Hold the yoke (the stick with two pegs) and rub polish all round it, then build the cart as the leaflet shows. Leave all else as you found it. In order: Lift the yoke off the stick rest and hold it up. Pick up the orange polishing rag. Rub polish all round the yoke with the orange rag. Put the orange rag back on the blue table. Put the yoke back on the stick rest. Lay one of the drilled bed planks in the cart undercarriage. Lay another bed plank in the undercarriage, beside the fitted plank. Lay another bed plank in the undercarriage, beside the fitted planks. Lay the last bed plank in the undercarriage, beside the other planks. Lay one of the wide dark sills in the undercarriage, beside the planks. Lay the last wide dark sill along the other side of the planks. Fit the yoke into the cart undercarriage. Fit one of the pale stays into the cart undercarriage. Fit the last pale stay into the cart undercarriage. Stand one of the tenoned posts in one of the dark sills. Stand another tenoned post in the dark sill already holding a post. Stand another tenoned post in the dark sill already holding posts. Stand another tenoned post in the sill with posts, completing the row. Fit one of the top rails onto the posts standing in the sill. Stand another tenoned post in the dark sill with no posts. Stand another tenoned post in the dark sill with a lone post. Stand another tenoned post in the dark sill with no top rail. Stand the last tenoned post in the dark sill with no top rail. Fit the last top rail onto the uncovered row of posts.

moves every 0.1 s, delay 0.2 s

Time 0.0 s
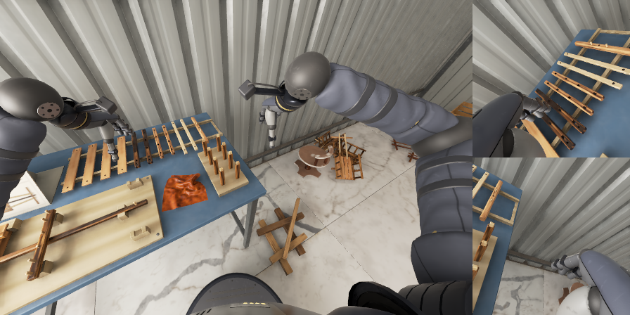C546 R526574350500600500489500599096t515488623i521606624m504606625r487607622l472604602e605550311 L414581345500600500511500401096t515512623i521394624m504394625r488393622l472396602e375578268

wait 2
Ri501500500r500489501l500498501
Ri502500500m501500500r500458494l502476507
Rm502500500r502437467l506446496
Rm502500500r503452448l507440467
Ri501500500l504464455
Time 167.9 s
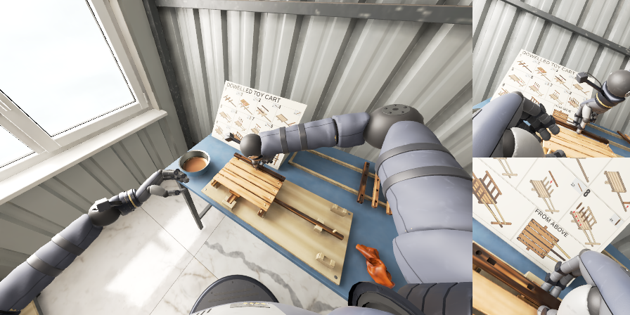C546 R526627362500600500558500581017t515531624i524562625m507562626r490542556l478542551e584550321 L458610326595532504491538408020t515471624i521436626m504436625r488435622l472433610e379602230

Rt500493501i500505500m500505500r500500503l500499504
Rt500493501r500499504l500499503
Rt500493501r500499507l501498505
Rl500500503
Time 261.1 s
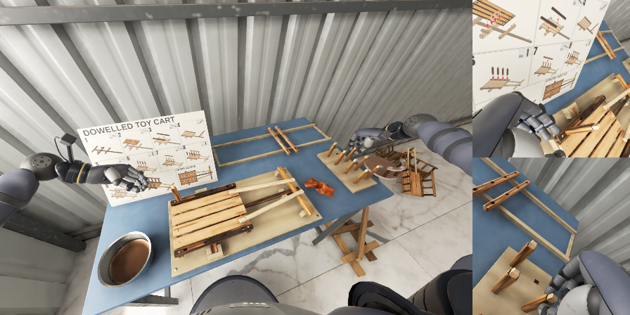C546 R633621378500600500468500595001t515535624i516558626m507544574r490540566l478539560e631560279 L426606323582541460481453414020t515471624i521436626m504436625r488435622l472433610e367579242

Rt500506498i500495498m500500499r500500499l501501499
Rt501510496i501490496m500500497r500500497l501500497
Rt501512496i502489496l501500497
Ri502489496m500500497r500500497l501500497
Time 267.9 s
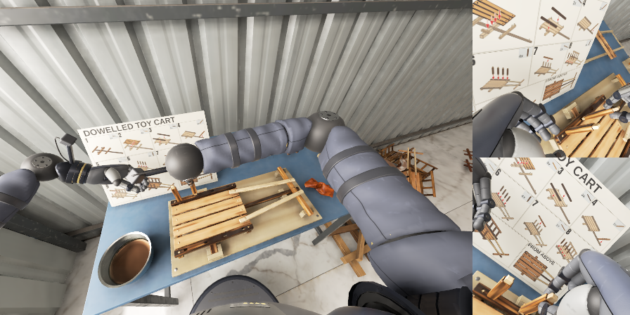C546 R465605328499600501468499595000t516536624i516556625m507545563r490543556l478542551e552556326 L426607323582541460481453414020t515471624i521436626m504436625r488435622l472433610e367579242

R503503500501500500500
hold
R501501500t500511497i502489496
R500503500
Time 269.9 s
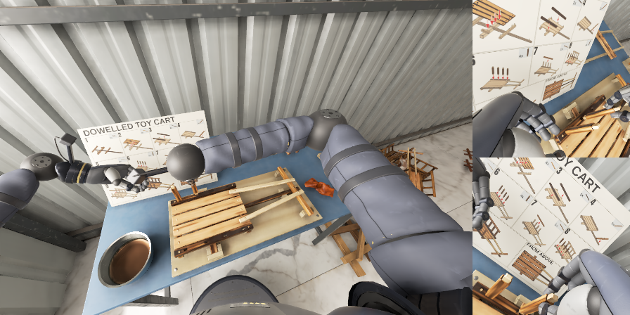C546 R466605328500600502468498595000t515536624i517556625m507545563r490543556l478542551e552555326 L426606323582541460481453414020t515471624i521436626m504436625r488435622l472433610e367579242

R499505500
R500506500500501500500
R501506500
R501505500
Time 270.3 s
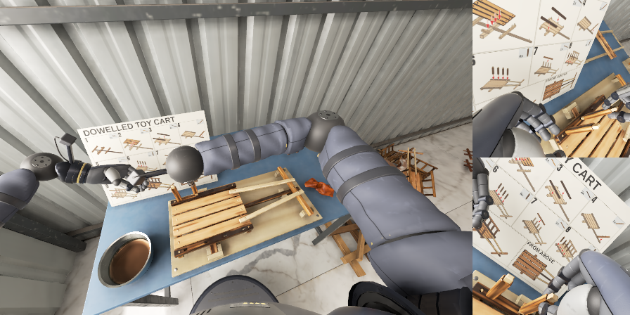C546 R466607328500600502470498595000t515536624i517556625m507545563r490543556l478542551e551556326 L426606323582541460481453414020t515471624i521436626m504436625r488435622l472433610e367579242

hold
hold
hold
R500503500
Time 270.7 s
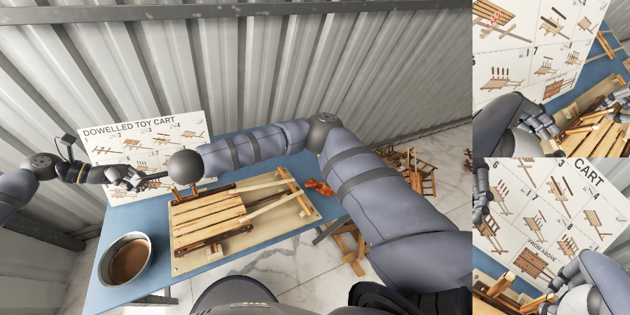C546 R466608328500600502470498595000t515536624i517556625m507545563r490543556l478542551e551557326 L426606323582541460481453414020t515471624i521436626m504436625r488435622l472433610e367579242

R500506500
hold
Rt502509497i501492497
Rt500503499i500497499
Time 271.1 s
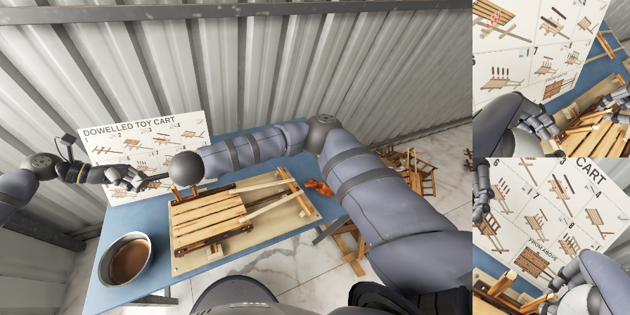C546 R466610328500600502470498595000t515536624i517556625m507545563r490543556l478542551e551558326 L426606323582541460481453414020t515471624i521436626m504436625r488435622l472433610e367579242

Rt500499500i500501500
Rt500498500i500502500
Rt500497500i500503500
Rt500496500i500504500
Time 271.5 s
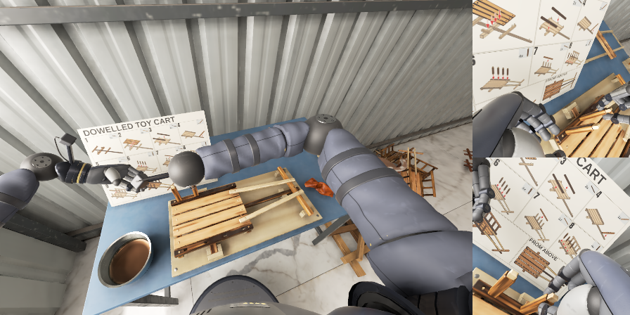C546 R466610328500600502470498595002t515534624i517558625m507545563r490543556l478542551e551558326 L426606323582541460481453414020t515471624i521436626m504436625r488435622l472433610e367579242

Rt500496500i499505500m500499505r500498504l501498503
Rm500499504r500499504l500499503
Rm499499507r500498507l500499504
Ri499501500m499500504
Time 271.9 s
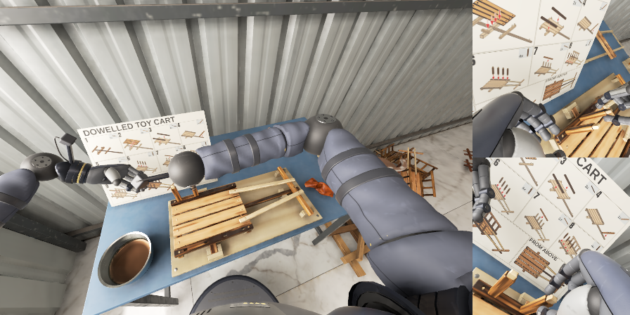C546 R466610328500600502470498595008t515530624i516563625m507544566r490541559l478541553e551558326 L426606323582541460481453414020t515471624i521436626m504436625r488435622l472433610e367579242

R500498500m500501504r500499505
R500489500m500500502r500500502l500500502
R502479500m500500502r500500502
R511471502m500500502
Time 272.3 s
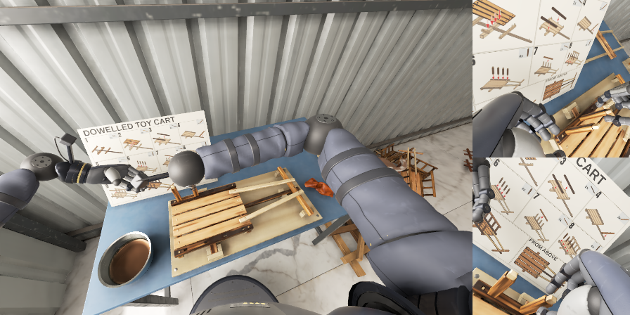C546 R466607328499600502470498595009t515530624i515564625m506544571r490540565l478540557e551557326 L426606322582541460481453414020t515471624i521436626m504436625r488435622l472433610e367579242

R522470505m500500502l501500501
R537480508m500500502e539488500
R548491510e551492496 Le501502500
R553497511l500499501e556497492
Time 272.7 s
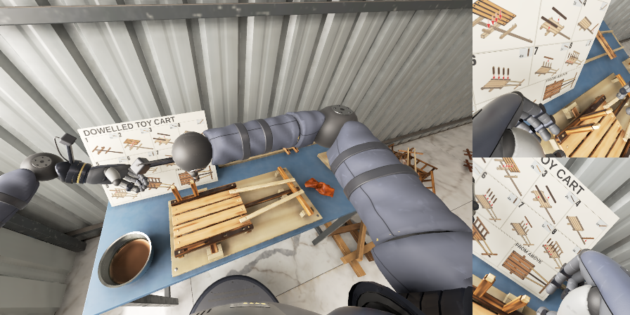C546 R475598330499600502470498595009t515530624i515564625m506543574r490540566l478540558e562552326 L426607323582540460481453414020t515471624i521436626m504436625r488435622l472433610e368579242

R553499512e558501487 Le500503501
R552498512499499500500e558502483
R552500511l501500501e557503479
R553502511e555502473 Le499500500
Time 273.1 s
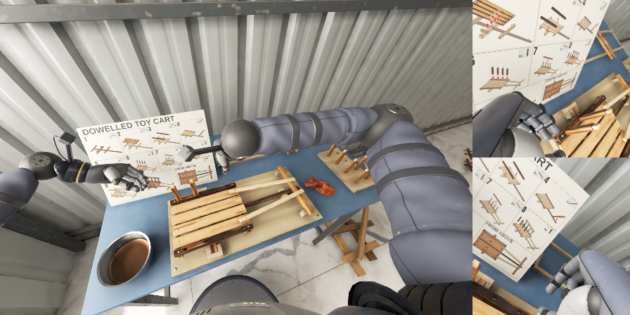C546 R498596335499600502470498595009t515530624i515564625m506544574r490540566l478539559e587552320 L426607323582541460481454414020t515471624i521436626m504436625r488435622l472433610e368579241

R553502512e554501468
R553501512
R553501511
R553502511
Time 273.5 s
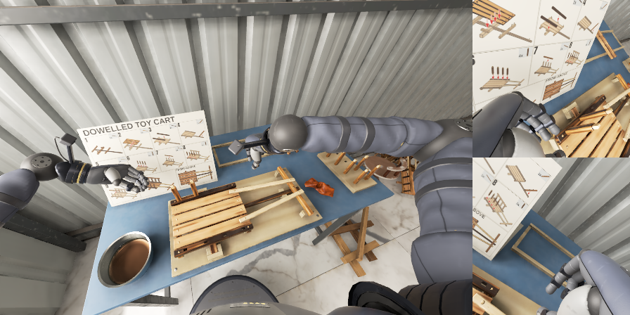C546 R521596340499600501469498595009t515530624i515564625m506544574r490540566l479539559e610552306 L426606322582541460481453414020t515471624i521436626m504436625r488435622l472433610e367579241

R552502511500499499500
R552502512
R552503512
R552503512
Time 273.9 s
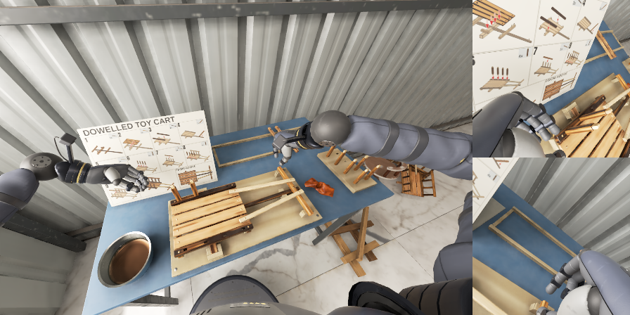C546 R544597345500600501469499595009t515530624i515564625m506544574r490540566l479539559e626553288 L426606323582541460481453414020t515471624i521436626m504436625r488435622l472433610e367579242

R553503512
R553503512499500500500
R553503511
R552503512
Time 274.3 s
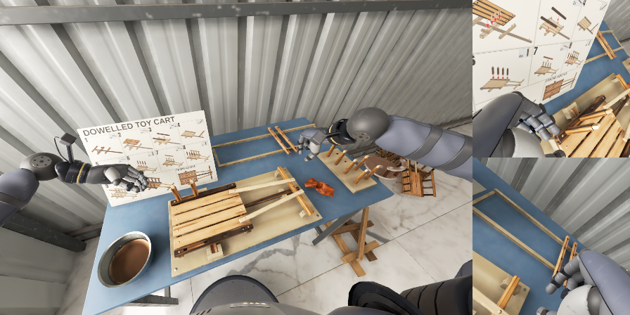C546 R567599350500600501468499595009t515530624i515564625m506544574r490540566l479539559e634554272 L426606323582541460481453414020t515471624i521436626m504436625r488435622l472433610e367579242

R552504511
R552504511
R552504512
R552505512500499500500
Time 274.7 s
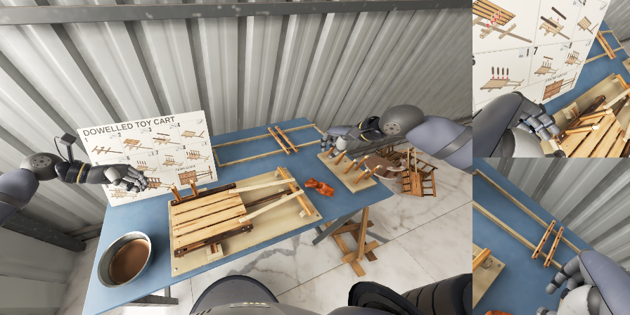C546 R590600355500600500468500595009t515530624i515564625m506544574r490540566l479539559e637553262 L426606323582541460481453414020t515471624i521436626m504436625r488435622l472433610e367579242

R553506511
R552506511
R552506511500500499500
R551507512
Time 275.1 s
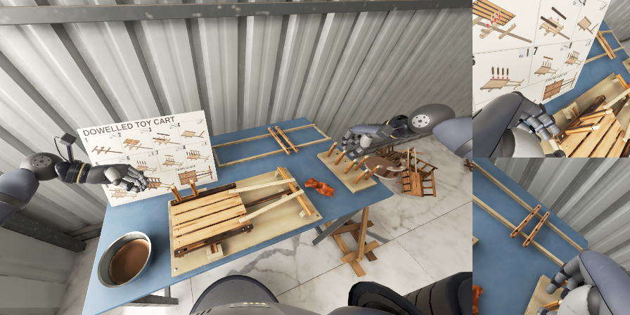C546 R616603360499600500468500595009t515530624i515564625m506544574r490540566l479539559e638553259 L426606323582541460481453414020t515471624i521436626m504436625r488435622l472433610e367579242

R548509511
R540510509
R529510506e497499510 Le500500500
R515506503
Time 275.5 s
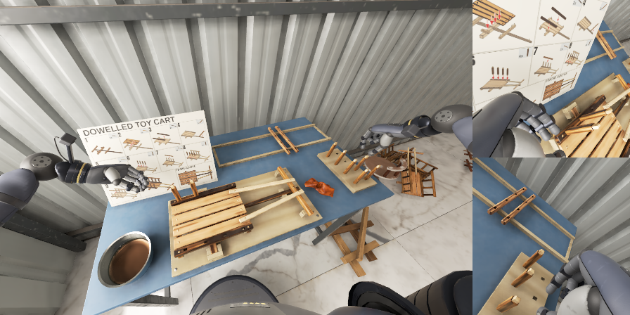C546 R634606364499600500468500595009t515530624i515564625m506544574r490540566l479539559e637554264 L426606322582541460481453414020t515471624i521436626m504436625r488435622l472433610e367579242

hold
hold
hold
R500510500
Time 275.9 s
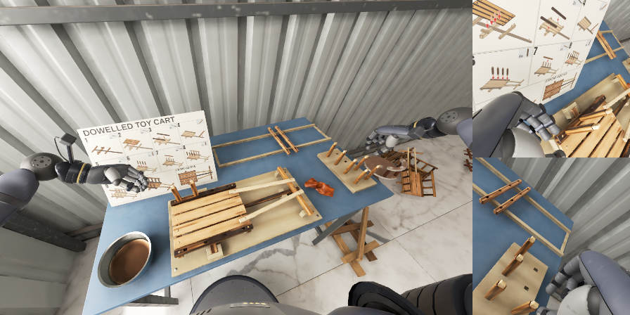C546 R638608365500600500468500595009t515530624i515564625m506544574r490540566l479539559e637554265 L426606323582541460481453414020t515471624i521436626m504436625r488435622l472433610e367579242

R500519500
R499520500
R500518500
R500517500
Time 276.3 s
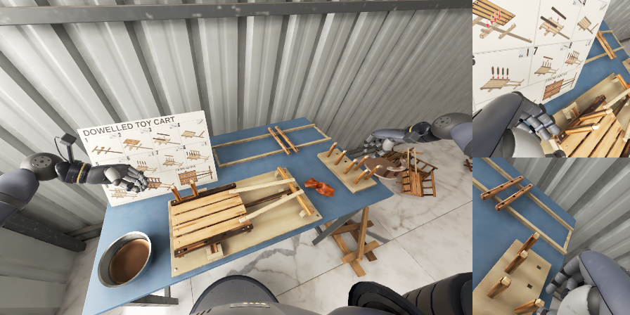C546 R638614365500600500468500595009t515530624i515564625m506544574r490540566l479539559e636555266 L426606323582541460481453414020t515471624i521436626m504436625r488435622l472433610e367579242

R500515500
R500510500
hold
hold
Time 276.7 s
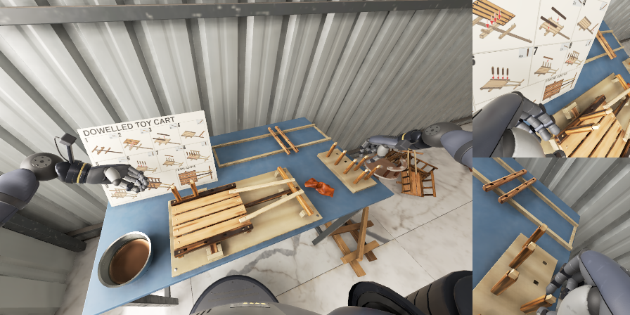C546 R638621365500600500468500595009t515530624i515564625m506544574r490540566l479539559e636556267 L426606323582541460481453414020t515471624i521436626m504436625r488435622l472433610e367579242

Rt500504500i501496500
Ri501495500
Rt500504500i501495500
Rt500504500i500495500
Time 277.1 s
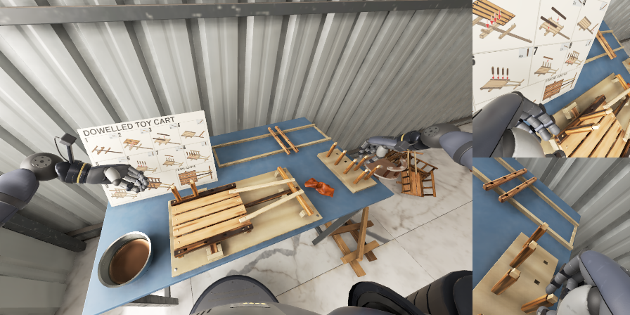C546 R638621365500600500468500595005t515533624i516561625m506544574r490540566l479539559e636556267 L426606323582541460481453414020t515471624i521436626m504436625r488435622l472433610e367579242

Rt500504500i500495500
Rt499504500i500495500
Rt500503499i501496499
Rt501507497i502492497m500500498r500501498l500500498
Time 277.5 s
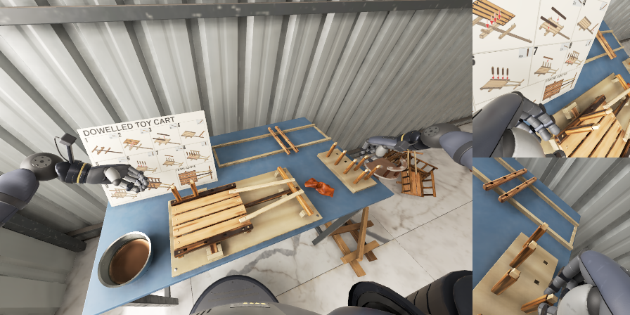C546 R638620365500600500468500595000t515535625i516557626m506544574r490540566l479539559e636556267 L426606323582541460481453414020t515471624i521436626m504436625r488435622l472433610e367579242

Rt502512496i502488495m500500497r500500497
Ri501489496m500500497l501500497
Rt501513496i501489496m500500497r500500497
R500496499i502489496m500500497r500500497l501501498
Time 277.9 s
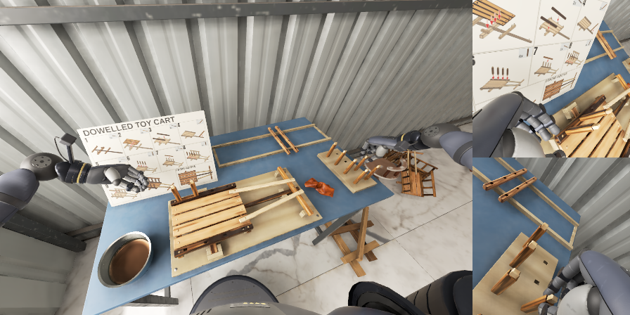C546 R638621365500600500468500595000t515536624i516556625m506544571r490540563l479540557e636556267 L426606323582541460481453414020t515471624i521436626m504436625r488435622l472433610e367579242

R500493500m500500497r500500497l500500498
R500490500
R499486500t502512496m500500497r500501497l500500498
R496475503
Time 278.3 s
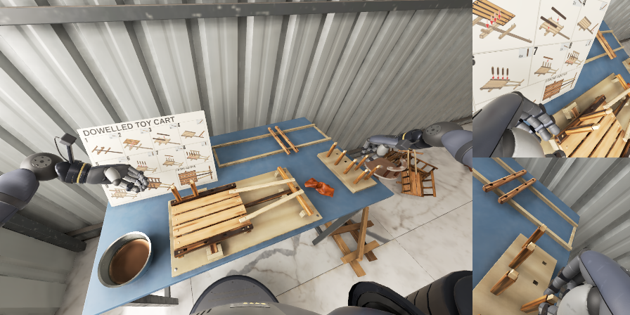C546 R638618365500600500468500595000t515536624i516556625m507544568r490540561l479540555e636555266 L426606323582541460481453414020t515471624i521436626m504436625r488435622l472433610e367579242

R491464506m500500497r500501497l500501498
R482458508
R474457508m500501497r500501498l500501498
R466461506
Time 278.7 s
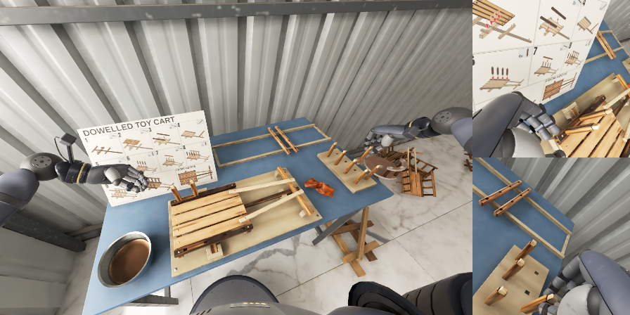C546 R633604367500600500468500595000t515536624i516556625m507544565r490541557l478541552e636554267 L426606323582541460481453414020t515471624i521436626m504436625r488435622l472433610e367579242

R458467502
R453474497r500502499
R450480494
R449486493
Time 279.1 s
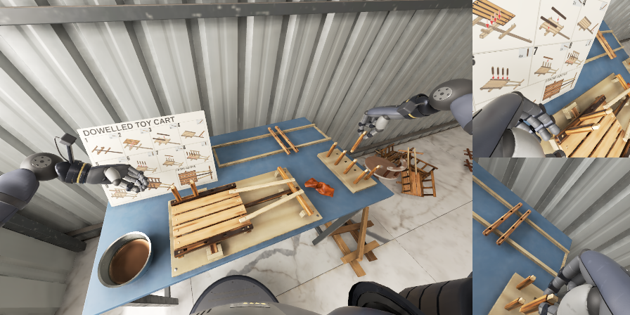C546 R613588368500600500468500595000t515536624i516556625m507545563r490543556l478541551e636552268 L426606323582541460481453414020t515471624i521436626m504436625r488435622l472433610e367579242

R448490491e498495506 Le500500500
R447493490e497494508
R447495489
R447498488
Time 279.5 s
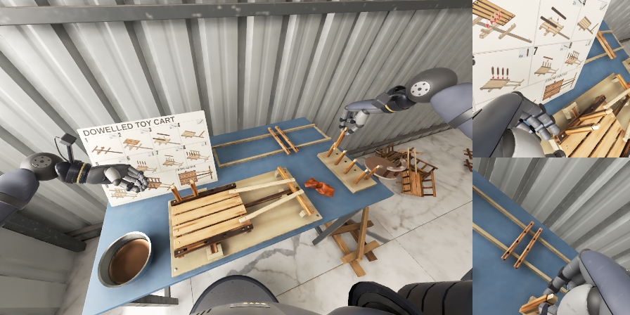C546 R593584365500600500468500595000t515536624i516556625m507545563r490543556l478541551e635550271 L426606323582541460481453414020t515471624i521436626m504436625r488435622l472433610e367579242

R447500487
R448502487
R448503487
R448504486e486494525
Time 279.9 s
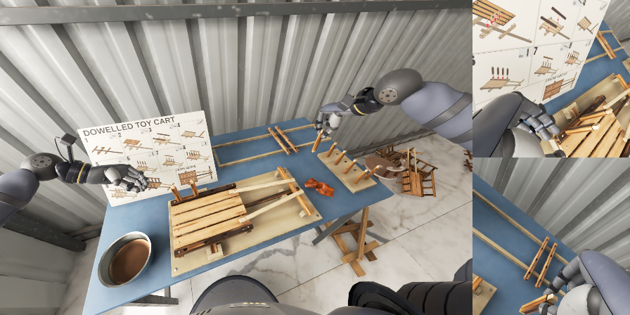C546 R567584359500600500468500595000t515536624i516556625m507545563r490543556l478541551e632550278 L426606323582541460481453414020t515471624i521436626m504436625r488435622l472433610e367579242

R448505485
R448506485
R448508485
R449508485
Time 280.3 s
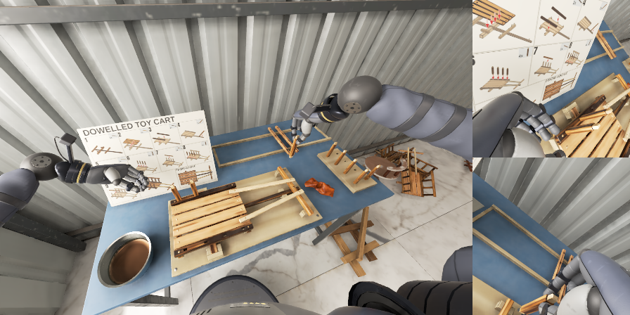C546 R547586353500600500468500595000t515536624i516556625m507545563r490543556l478541551e625548290 L426606323582541460481453414020t515471624i521436626m504436625r488435622l472433610e367579242

R449509485
R449510485e466498534
R449510484e462496533
R450511484e459499531
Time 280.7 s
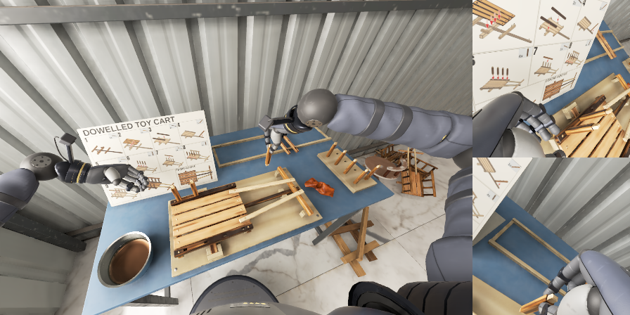C546 R525590347500600500468500595000t515536624i516556625m507545563r490543556l478541551e612548305 L426606323582541460481453414020t515471624i521436626m504436625r488435622l472433610e367579242

R450512484e456502529
R450513484e452503527
R450514484
R452516484
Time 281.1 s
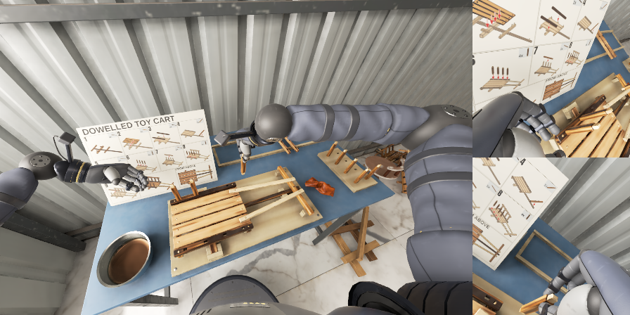C546 R503595340500600500468500595000t515536624i516556625m507545563r490543556l478541551e592547318 L426606322582541460481453414020t515471624i521436626m504436625r488435622l472433610e367579242

R455517484
R463515487
R473513491e470506506
R486507495500500501500e485501502
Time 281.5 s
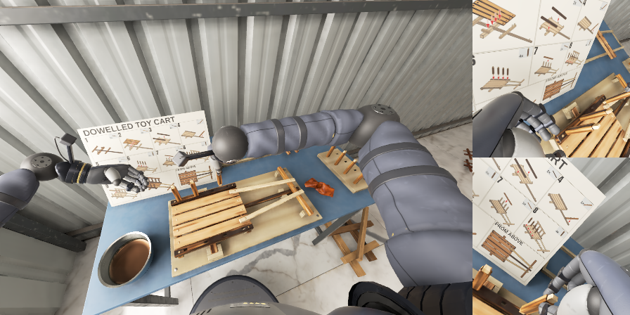C546 R483603333501600500468500595000t515536624i516556625m507545563r490543556l478541551e572552325 L426606322582541460481453414020t515471624i521436626m504436625r488435622l472433610e368579242

hold
R501500500
hold
hold
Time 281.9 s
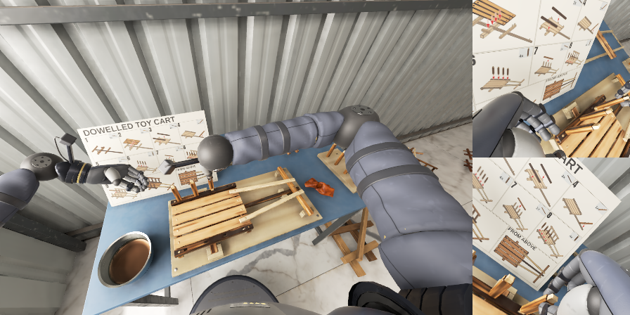C546 R479604332500600500468500595000t515536624i516556625m507545563r490543556l478541551e567552325 L426606323582541460481453414020t515471624i521436626m504436625r488435622l472433610e367579242

Rt503512496
R501501500
R501503501
R500504501
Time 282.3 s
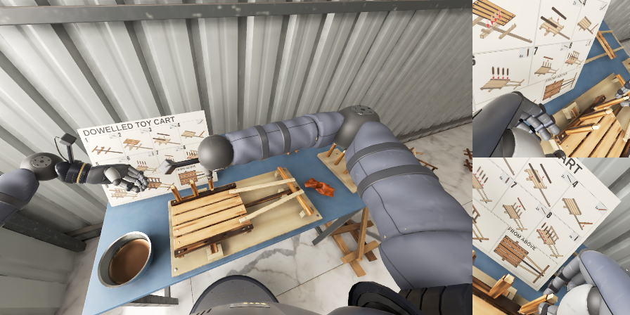C546 R480605332500600500468500595000t516536624i516556625m507545563r490543556l478541551e568553325 L426606323582541460481453414020t515471624i521436626m504436625r488435622l472433610e367579242

R500502501
R500501500
R500503500
R500505500
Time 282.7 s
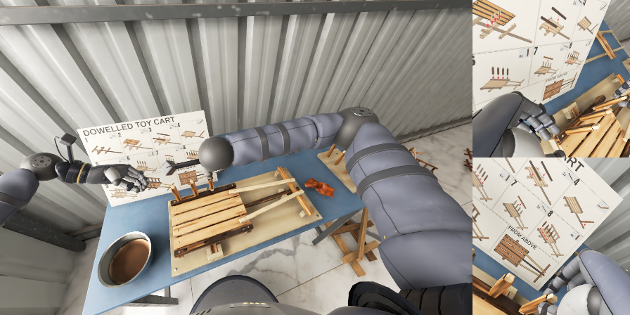C546 R480606333500600500468500595000t516536624i516556625m507545563r490543556l478541551e568553325 L426606323582541460481453414020t515471624i521436626m504436625r488435622l472433610e367579242

R501505500
R501504500
hold
hold
